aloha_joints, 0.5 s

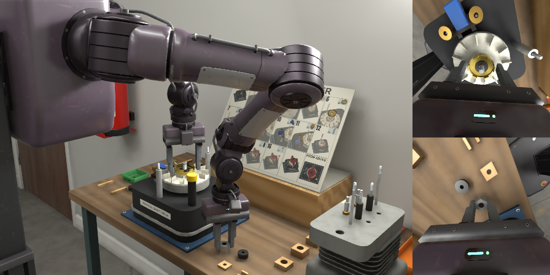R joints 80 45 -124 106 -52 -17 -94, 366 -204 25, -1 1 -100, -88 48 1, 25. L joints 97 10 -114 98 -66 4 57, 419 -3 162, 0 0 -100, 86 -51 0, 68. Torso joints 810. Base. Camera -332 -818 598, 68 66 -30, 70 -72 0
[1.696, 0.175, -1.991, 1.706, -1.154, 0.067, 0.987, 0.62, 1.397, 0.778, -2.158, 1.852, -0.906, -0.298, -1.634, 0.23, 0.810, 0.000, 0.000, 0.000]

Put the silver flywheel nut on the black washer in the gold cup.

[1.780, 0.232, -1.959, 1.756, -1.202, 0.131, 1.019, 0.51, 1.602, 0.850, -2.113, 2.056, -1.091, -0.218, -1.767, 0.14, 0.810, 0.000, 0.000, 0.000]
